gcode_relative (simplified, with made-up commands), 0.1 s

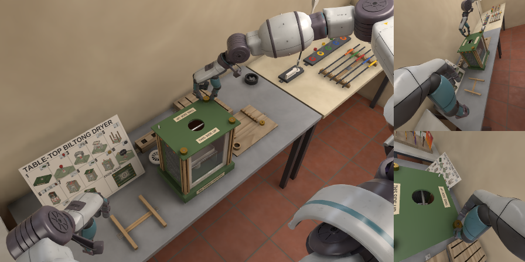R 755 -115 299, -1 -1 -100, 71 71 -1, 13, tips 20 33 153, 24 77 155, 9 56 87. L 457 520 439, 0 0 -100, -70 71 0, 77, tips 21 -9 154, 30 -106 155, 6 -107 154. Base. Camera 11 572 1241, 50 -43 -75, -65 -76 0

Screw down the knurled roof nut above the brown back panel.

T1 G91 G1 X0.0 Y0.0 Z0.0 A0.0 B0.0 C0.0 S17.2
T1 M100 (thumb) -4.0 1.2 -0.2
T1 M100 (index) 4.6 -1.2 -0.1
